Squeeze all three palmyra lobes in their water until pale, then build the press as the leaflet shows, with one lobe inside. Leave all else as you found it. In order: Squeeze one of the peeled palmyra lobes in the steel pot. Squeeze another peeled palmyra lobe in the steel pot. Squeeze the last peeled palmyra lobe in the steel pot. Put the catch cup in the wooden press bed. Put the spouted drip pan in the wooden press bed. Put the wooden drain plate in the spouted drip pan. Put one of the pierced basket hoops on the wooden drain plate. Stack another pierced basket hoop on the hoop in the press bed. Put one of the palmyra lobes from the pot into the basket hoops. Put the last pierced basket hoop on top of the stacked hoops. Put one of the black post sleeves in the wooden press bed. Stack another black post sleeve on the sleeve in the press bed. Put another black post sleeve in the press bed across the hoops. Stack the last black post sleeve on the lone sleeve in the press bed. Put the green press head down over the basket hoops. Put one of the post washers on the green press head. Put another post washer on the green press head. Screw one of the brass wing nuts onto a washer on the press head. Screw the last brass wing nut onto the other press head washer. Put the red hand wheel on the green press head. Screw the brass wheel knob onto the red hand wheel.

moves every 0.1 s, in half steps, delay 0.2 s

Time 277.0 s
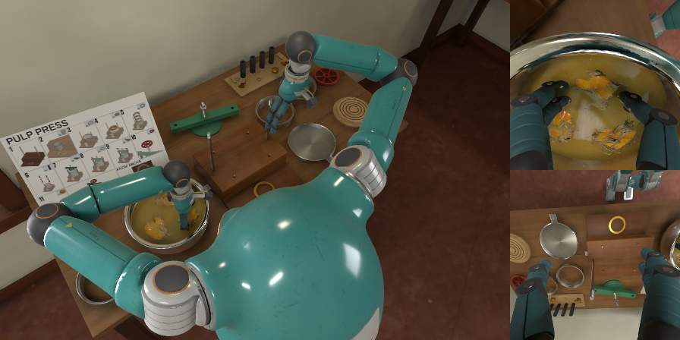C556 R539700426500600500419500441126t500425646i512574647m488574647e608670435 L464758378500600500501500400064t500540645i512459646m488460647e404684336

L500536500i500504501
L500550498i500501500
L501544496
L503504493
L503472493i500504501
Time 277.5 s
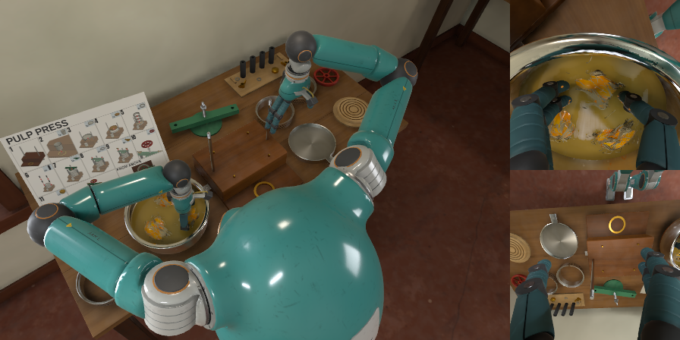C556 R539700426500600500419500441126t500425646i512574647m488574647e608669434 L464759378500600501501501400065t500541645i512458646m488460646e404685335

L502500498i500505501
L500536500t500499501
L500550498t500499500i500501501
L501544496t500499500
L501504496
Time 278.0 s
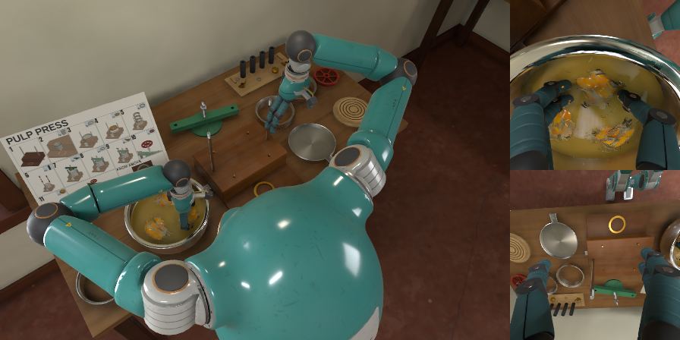C556 R539700426500600500419500441126t500425646i512574647m488574647e608669435 L464759378500600501501501400064t500541645i512459646m488461647e404685335

L503472493i500504501e496476501
L502500498t500499502i500505501
L500538500
L500550498t500500501i500501500
L501542496i500502500
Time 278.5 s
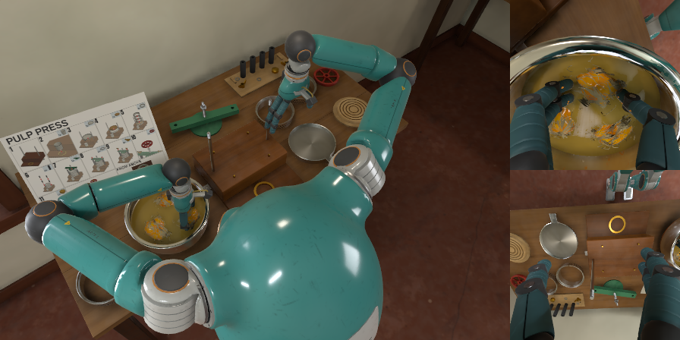C556 R539700426500600500419500441126t500425646i512574647m488574647e608669435 L464758378500600500501500400063t500540645i512460647m488461647e404684336

L501506496i500503500
L503474495
L502500498i500504500
L500536500
L500550498i500501500
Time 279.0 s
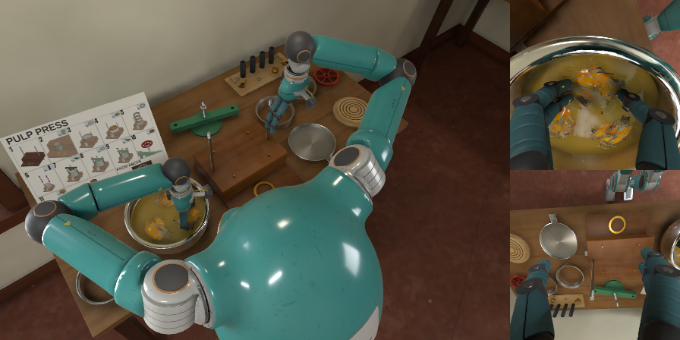C556 R539700427500600500419500441126t500425646i512574647m488574647e608670435 L464757378500600500501500400062t500540646i512461646m488461647e404683336

L501542496
L501504494t500499501
L503472493i500505502
L502500498
L500538500i500504501
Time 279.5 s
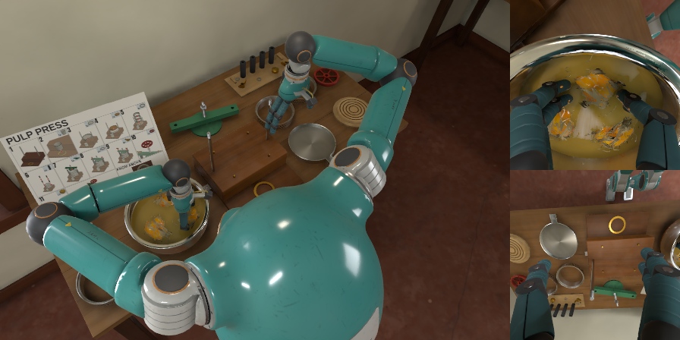C556 R539701427500600499419500441126t500425646i512574647m488574647e608670435 L464756377500600499501499400063t500540646i512460646m488461647e404683336

L500550498i500501500
L501542496
L501504496
L503472495i500505501
L502500498t500499501
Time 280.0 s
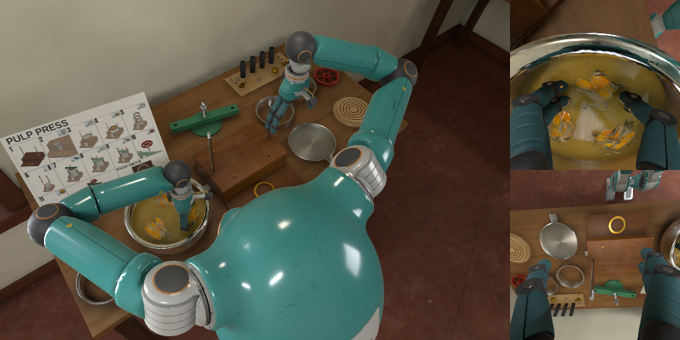C556 R539700426500600500419500441126t500425646i512574647m488574647e608670435 L464758378500600500501500400064t500540645i512459646m488460646e404684335

L500538498
L500550498i500501500
L501542496i500502500
L501504494e500496502
L503466493i500504501e496472501
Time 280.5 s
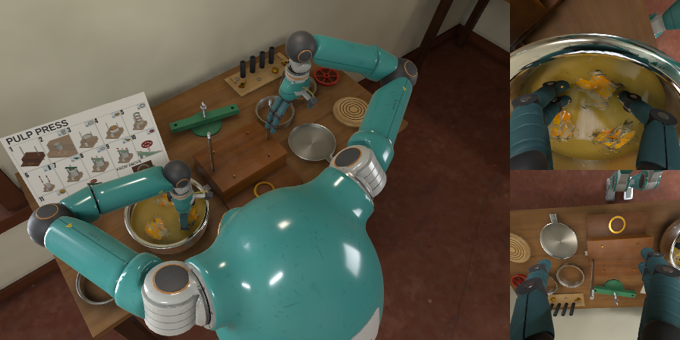C556 R539700426500600500419500441126t500425646i512574647m488574647e608669435 L464759378500600501501501400064t500541644i512458646m488460646e404685335

L502454498t500500502i500505501
L500454502i500503501
L500472500t500501500i500500501
Li500499500
L500500500t500500499
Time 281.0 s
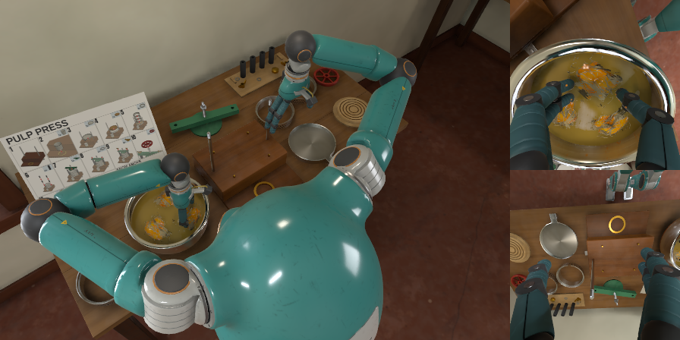C556 R539700426500600500419500441126t500425646i512574647m488574647e608669435 L464750377500600500501500400061t500540646i512462647m488461647e403678335

Li500499499
L500504500
L500520498500508500500
L502538498500514500500
L502546498498512500500
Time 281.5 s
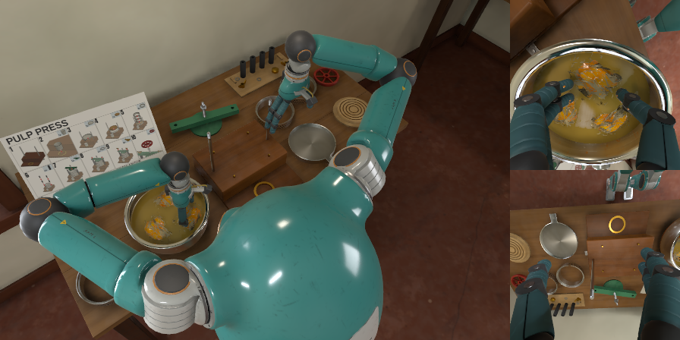C556 R539700426500600500419500441126t500425646i512574647m488574647e608669435 L464751377500600500499500400062t500540645i512461646m488461647e403679335

L500544500500508500500
L500542500
L500542498i500501501
L501538496
Lt500498502i500503502
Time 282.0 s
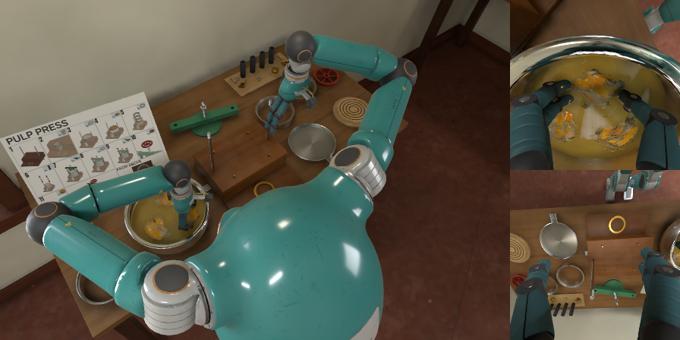C556 R539700426500600500419500441126t500425646i512574647m488574647e608669435 L464758378500600501492501400065t500542644i512459645m488461647e404684335

hold
Li500504502
Lt500497502
L501536494t500496502i500505502
L501534494
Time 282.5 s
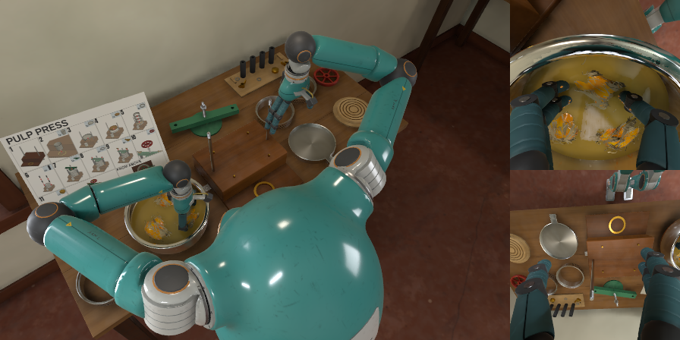C556 R539700426500600500419500441126t500425646i512574647m488574647e608670435 L464759378500600500492500400065t500542645i512459646m488461647e404684336

L503502493t500495502i500506502
L503474493
L502502498t500496502i500507502
L500540500t500498501
L502552498t500500499i500501500
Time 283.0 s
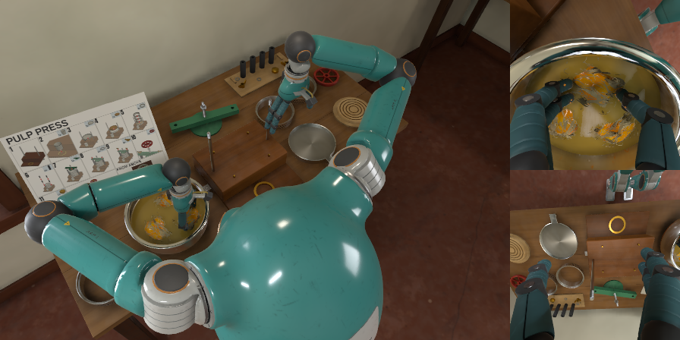C556 R539700427500600500419500441126t500425646i512574647m488574647e608670435 L464756377500600500492500400060t500538647i512462648m488461647e404683336

L501548494t500500499i500502499
L501510494
L503476493t500500501
L502502498
L500538500500500500500t500501501i500503500
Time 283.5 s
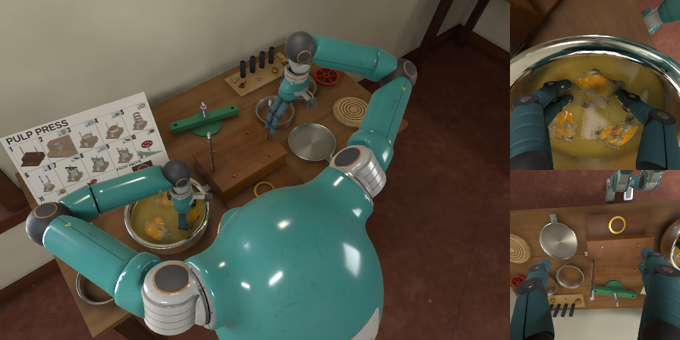C556 R539701427500600499419500441126t500425646i512574647m488574647e608670435 L465756377500600500492500400061t500539645i512461646m488461647e404683335

L499552496i500501500
L501544494i500501500
L503506493t500500501i500502501
L503474493i500504502e496478501
L501502496t500501502
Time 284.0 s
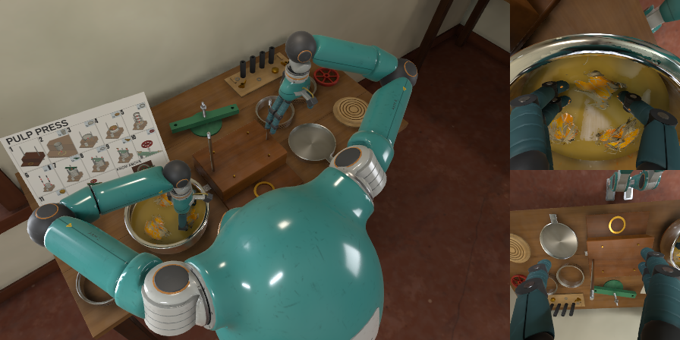C556 R539700426500600500419500441126t500425646i512574647m488574647e608670435 L464758377500600499492500400063t500539645i512459645m488460647e404684336

L500538500
L500550498i500501500
L501544496t500499500
L501506494
L503474493i500504501
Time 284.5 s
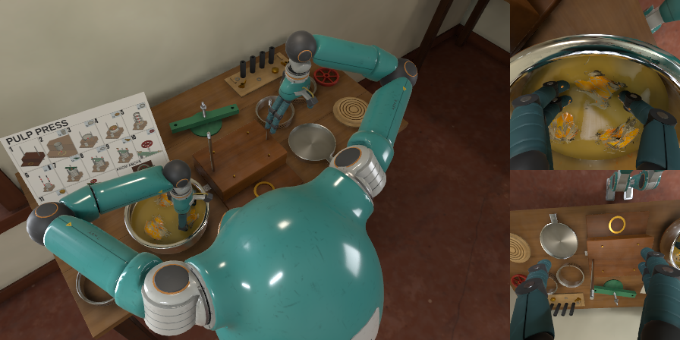C556 R539700426500600500419500441126t500425646i512574647m488574647e608669435 L464759378500600500492500400065t500542645i512459646m488461647e404684336

L502500498i500505501
L500538500
L500550498i500501500
L501544496
L501506494
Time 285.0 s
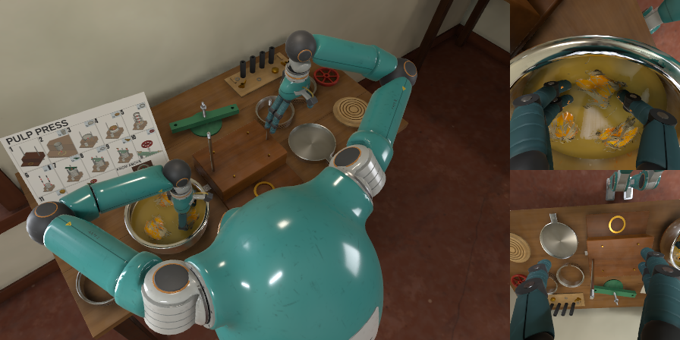C556 R539700426500600500419500441126t500425646i512574647m488574647e608669435 L464759378500600500492500400064t500541644i512459646m488461647e404684336

L503474493t500498502i500504501
L501500496i500505501
L500538500t500500502
L500550498t500500501i500501501
L501544496i500503501
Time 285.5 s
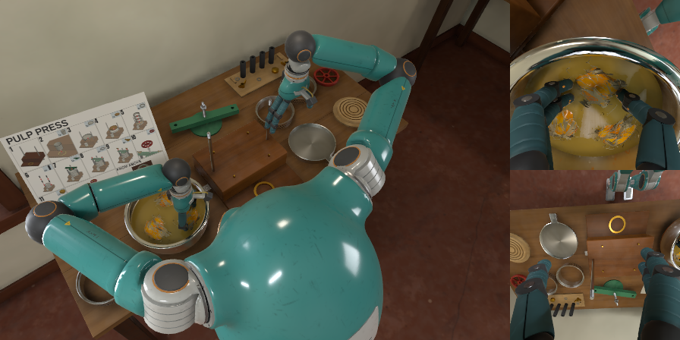C556 R539700426500600500419500441126t500425646i512574647m488574647e608669435 L464758378500600500492500400063t500540645i512460646m488461647e404684336

L501506496t500499501
L503474493
L501502496i500505501
L500538500e504516499
L500550498i500501500e506522501
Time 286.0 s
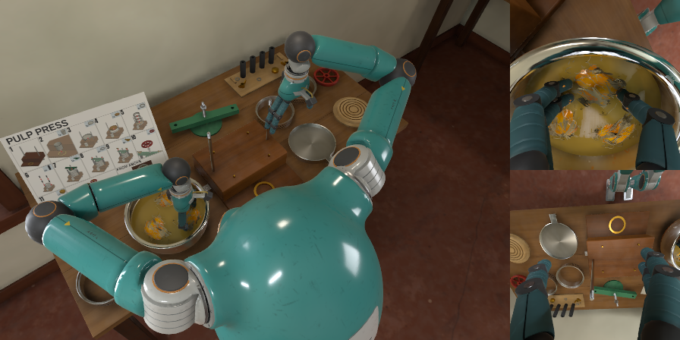C556 R539700427500600500419500441126t500425646i512574647m488574647e608670435 L465757377500600499492499400062t500540646i512461647m488461647e404683336

L501544496
L501508494i500503500
L501474494
L502500498i500505501
L500538500
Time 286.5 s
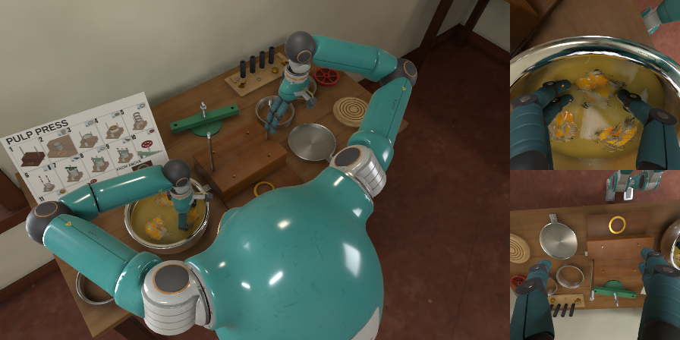C556 R539701427500600499419500441126t500425646i512574647m488574647e608670435 L464756377500600499492499400062t500540646i512460646m488461647e404682336

L500550498i500501500
L501544496t500499500
L503506493i500503501
L503474493i500504501
L502500498i500505501
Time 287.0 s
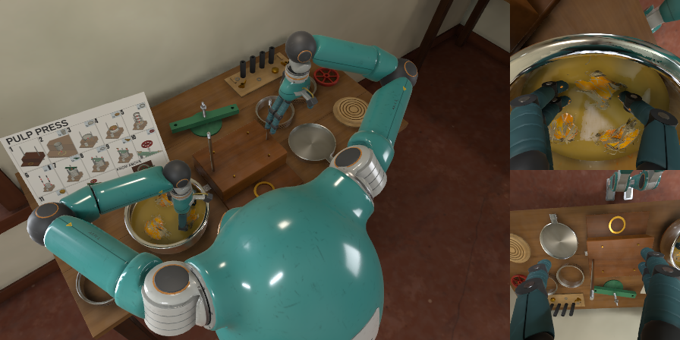C556 R539700426500600500419500441126t500425646i512574647m488574647e608670435 L464758377500600499492499400064t500540645i512459646m488460647e404683336

L500538500i500504501
L500550498i500501500
L501544496
L501506494i500504501
L503474493t500498502
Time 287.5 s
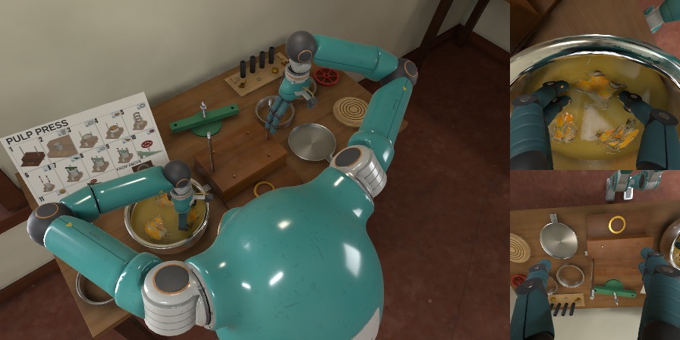C556 R539700426500600500419500441126t500425646i512574647m488574647e608669434 L464759378500600500492500400065t500541644i512458646m488461647e404684336

L502500498i500505501
L500538500t500500502i500504501
L500550498t500500501i500502500
L501544496
L501506496
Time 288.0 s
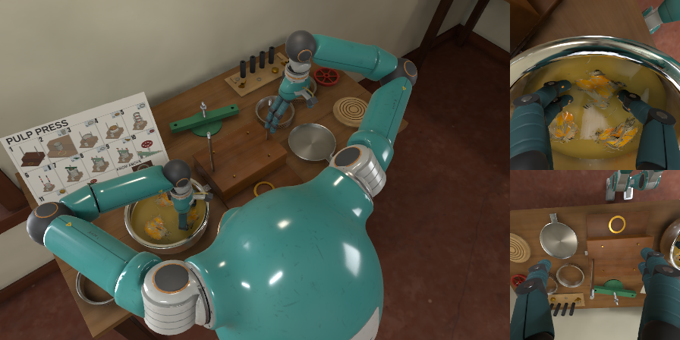C556 R539700426500600500419500441126t500425646i512574647m488574647e608669434 L464759378500600500492500400064t500541645i512459646m488461647e404684335

L501466494t500498501
L501456496t500498501i500505501
L500456500i500502500e498466498
L502472500t500500499i500499500
hold
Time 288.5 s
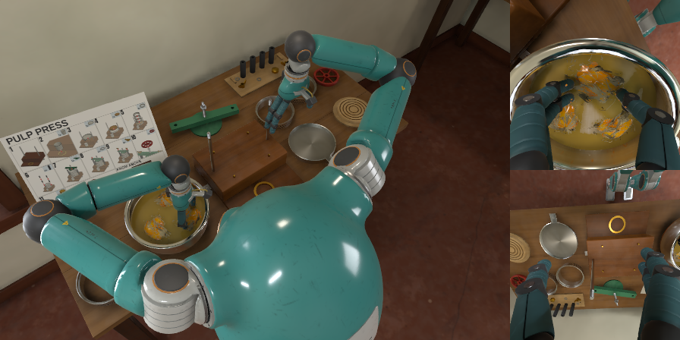C556 R539700426500600500419500441126t500425646i512574647m488574647e608669435 L464751377500600499492499400060t500539646i512463647m488461647e403679335

hold
Lt500501500
L500496500
L500474500
L498448500
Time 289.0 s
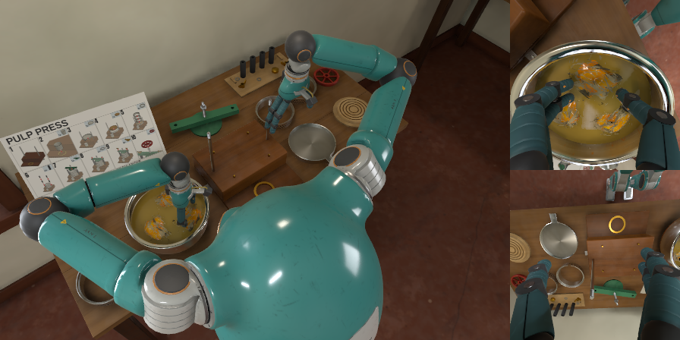C556 R539700426500600500419500441126t500425646i512574647m488574647e608669435 L465749377500600500492500400062t500540645i512462647m488461647e403678335

L490424501
L482416501
L480428503
L484450502
L490474501
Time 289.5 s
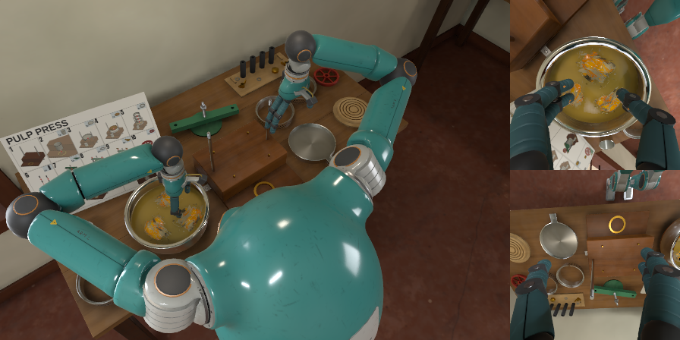C556 R539700426500600500419500441126t500425646i512574647m488574647e608669435 L461731377500600500492500400062t500540645i512462647m488461647e402667332

hold
hold
hold
L475506498500488500500t500508500i500491500m500491500
L446512492500472500500t500509500i500490500
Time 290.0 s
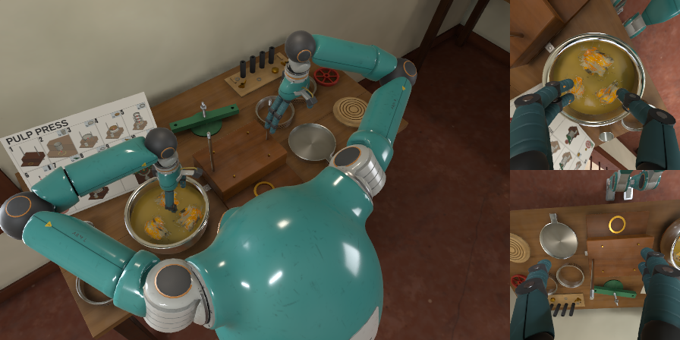C556 R539700426500600500419500441126t500425646i512574647m488574647e608669435 L460728378500600500492500400062t500540645i512462647m488461647e402665331

L415518487500458500500e471500432
L394522484500448500500e471498417
L386524481500444500500
L382522481502442500500m500499500
L382524481500442500500
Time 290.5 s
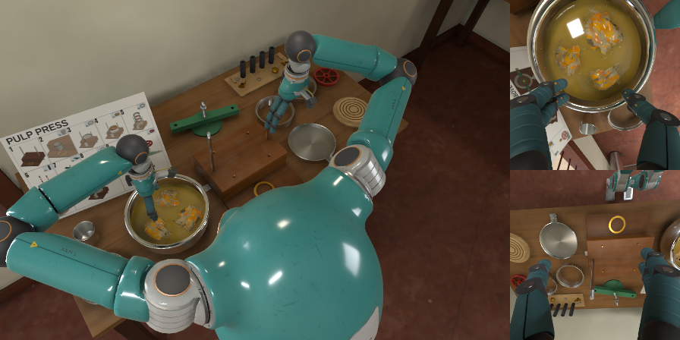C556 R539700426500600500419500441126t500425646i512574647m488574647e608669434 L437732375500600500531500405079t500549645i512452647m488453647e395666313

L382524481500440502500
L382524481500440502500
L384522481500442502500
L392520484500448500500e499496468
L407518486500454500500
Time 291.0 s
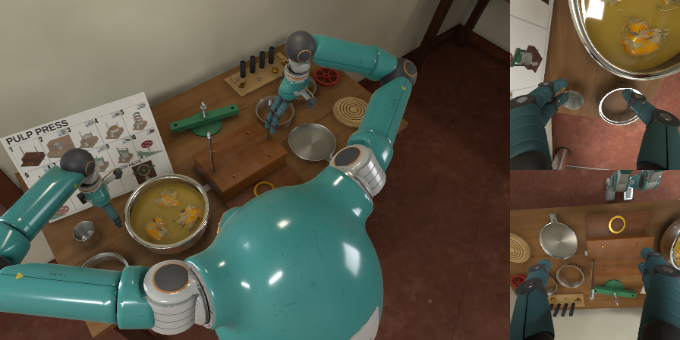C556 R539700426500600500419500441126t500425646i512574647m488574647e608669435 L406738370500600500576500435080t500549645i512452647m488452647e393667297

L430514490500464502500
L450510491500474502500
L473504496
L492502499
hold
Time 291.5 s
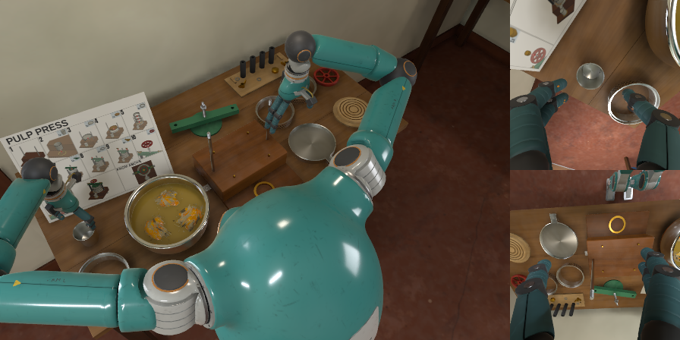C556 R539700426500600500419500441126t500425646i512574647m488574647e608669435 L388742367500600500592500460080t500549645i512452647m488452647e393667294

L502500502500500500500
L500504502t500496500i500504500m500504500
L498522502t500495500i500505500m500505500
L494544503t500499500i500501500m500501500
L493564505t500492500i500505500m500505500
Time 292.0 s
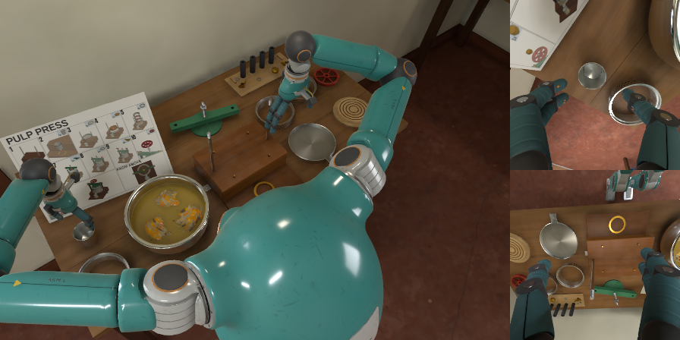C556 R539700426500600500419500441126t500425646i512574647m488574647e608669435 L388743368500600500592500460075t500547645i512454647m488455647e393668294

L495574505t500499500i500502500m500501500
L498566502500500502500t500495500i500506500m500506500
L500550500t500502500i500501500m500499500
L500536500i500499500m500499500
L500528500t500502500i500498500m500498500
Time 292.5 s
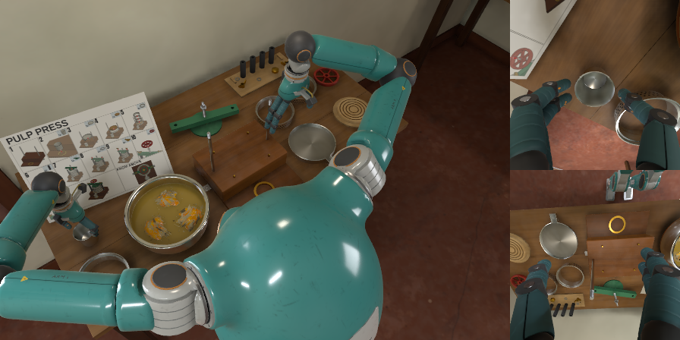C556 R539700427500600500419500441126t500425646i512574647m488574647e608669435 L387760369500600500592500460066t500542646i512459647m488459647e392676298

L500516500
hold
L500500500
hold
hold
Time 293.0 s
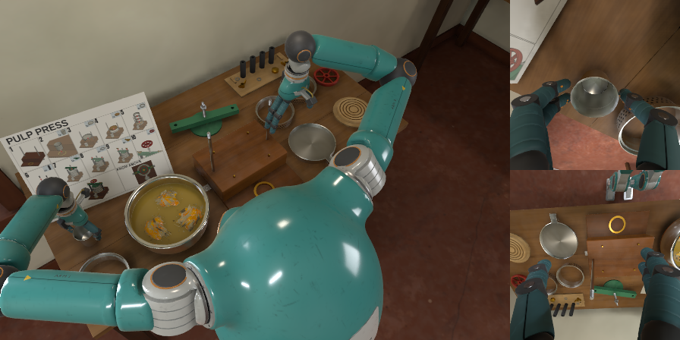C556 R539700427500600500419500441126t500425646i512574647m488574647e608669435 L387764369500600500592500460070t500544646i512457647m488457647e393678298

hold
hold
L498498500
hold
hold
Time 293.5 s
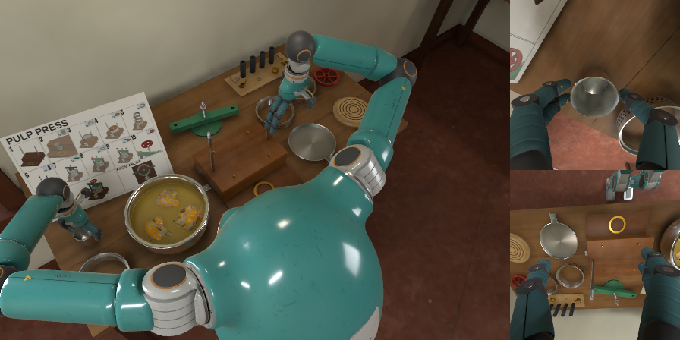C556 R539700427500600500419500441126t500425646i512574647m488574647e608669435 L387764369500600500592500460070t500544646i512457647m488457647e393678298

hold
Lt500495500i500505500m500505500
hold
Lt500495500i500505500m500505500
Lt500495500i500505500m500505500
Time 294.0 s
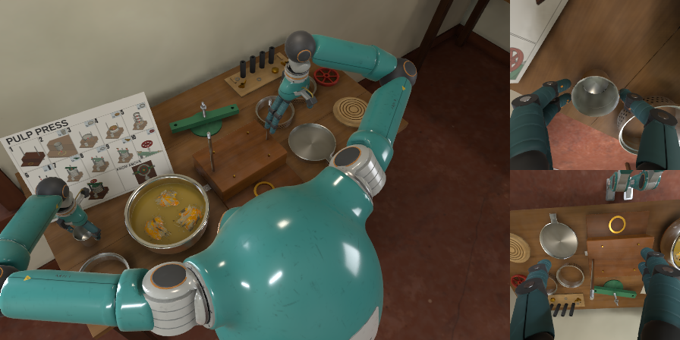C556 R539700427500600500419500441126t500425646i512574647m488574647e608669435 L387763369500600500592500460064t500541646i512460647m488460647e393678298

Lt500495500i500505500m500505500
Lt500495500i500505500m500505500
Lt500501500i500505500m500500499
Lt500498500i500501500m500501500
Lt500494499i500503499m500504499
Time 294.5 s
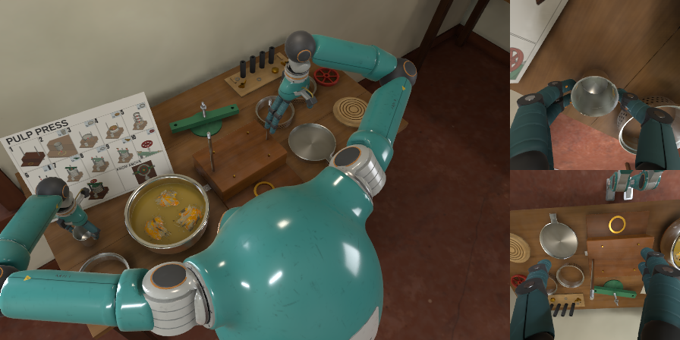C556 R539700427500600500419500441126t500425646i512574647m488574647e608669435 L387763369500600500592500460056t500537646i512465647m488464647e393678298

Lt500491498i500504499m500506499
hold
Lt500493499
Li500505499
hold
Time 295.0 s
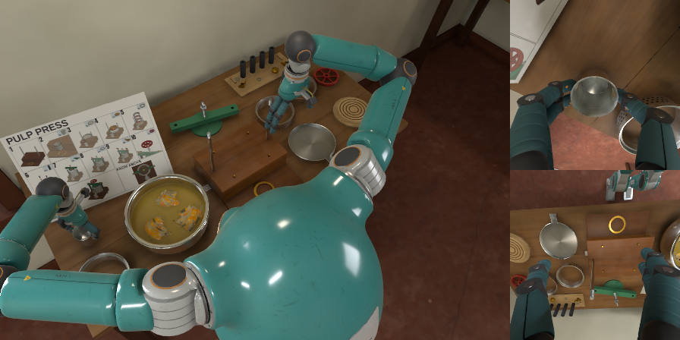C556 R539700427500600500419500441126t500425646i512574647m488574647e608669435 L387763369500600500592500460054t500536645i512465647m488464646e393678298

hold
L502476502
L504448501500498500500
L519420505500492500500
L535408507500484500500
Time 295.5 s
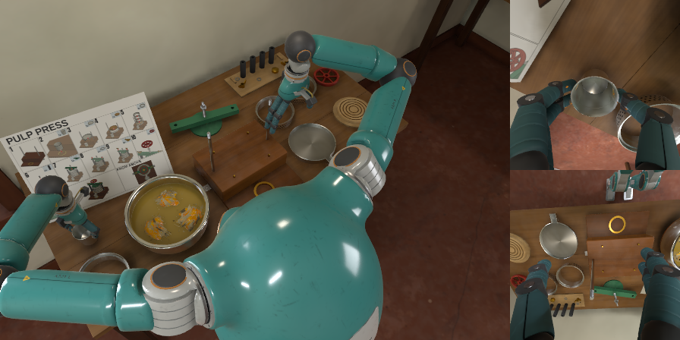C556 R539700427500600500419500441126t500425646i512574647m488574647e608669435 L387758369499600500592501461054t500536645i512466646m488464646e392675297

L548398511500478500500e503450495
L555400514500476498500
L559400515500474498500
L563406515500472500500
L578422519500468500500
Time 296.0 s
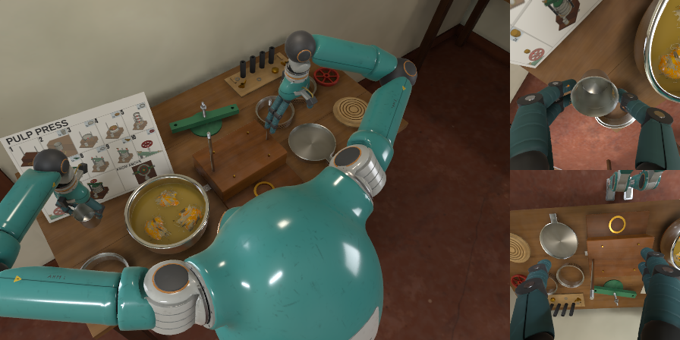C556 R539700427500600500419500441126t500425646i512574647m488574647e608669434 L400732372500600500598500479054t500536645i512466646m488464646e393664297

L595444524500464498500
L605472527500462498500e508484553
L611490528500462500500e512488567
L613500527500460500500e515494573
L613500527500458500500e520496578
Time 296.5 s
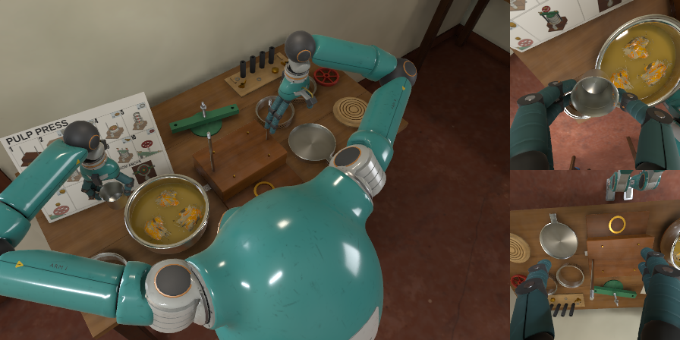C556 R539700426500600500419500441126t500425646i512574647m488574647e608670435 L425719378499600500599501511054t500536645i512466646m488464646e395659309

L614502529500458498500e527494585
L612502530502460498500
L601500525502462500500
L588498521500468500500
L567500516500474498500
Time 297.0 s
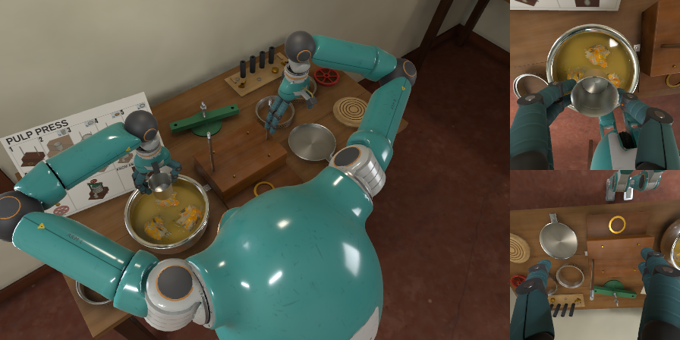C556 R539700427500600500419500441126t500425646i512574647m488574647e608669435 L455719385499600500589501546054t500536645i512466646m488464646e403657331

L548500511500482498500
L523500507
L507500503502498500500
hold
hold
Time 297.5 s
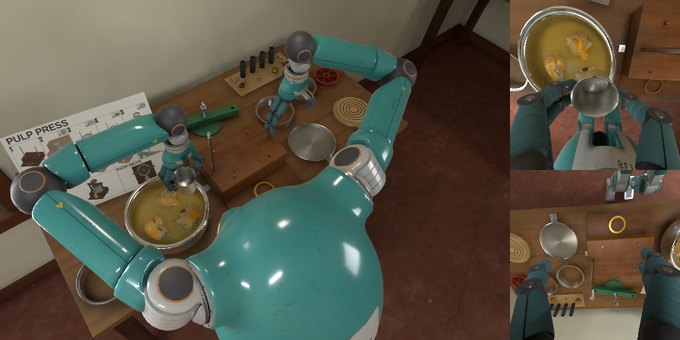C556 R539700427500600500419500441126t500425646i512574647m488574647e608669435 L466719387500600500581500558054t500536645i512466646m488464646e408657340

L500500498
B498497500
B495491501
B492484501
B489478501
